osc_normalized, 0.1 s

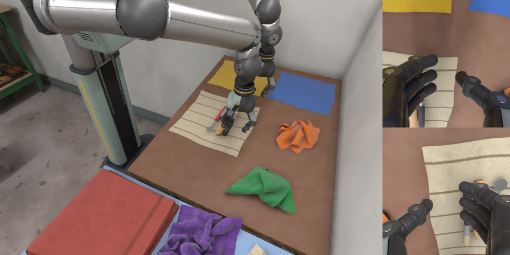R 600 -74 871, 0 -2 -100, -100 0 0, 36, tips 0 -28 145, 23 26 147, 0 26 147, -23 26 147. L 612 148 879, 1 0 -100, 100 1 1, 24, tips 0 22 145, 23 -20 146, 0 -20 146, -23 -20 146. Base. Camera 726 -655 1429, -34 63 -70, 89 45 -2

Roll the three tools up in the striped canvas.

[0.014, -0.005, -0.002, 0.000, 0.000, 0.000, 0.42, 0.000, 0.000, 0.000, 0.000, 0.000, 0.000, 0.000, 0.000, 0.000, 0.000, 0.000, 0.000, 0.011, -0.048, -0.006, 0.000, 0.000, 0.000, 0.54, 0.000, 0.016, 0.000, 0.000, -0.015, 0.000, 0.000, -0.015, 0.000, 0.000, -0.019, 0.000, 0.000, 0.000, 0.000]
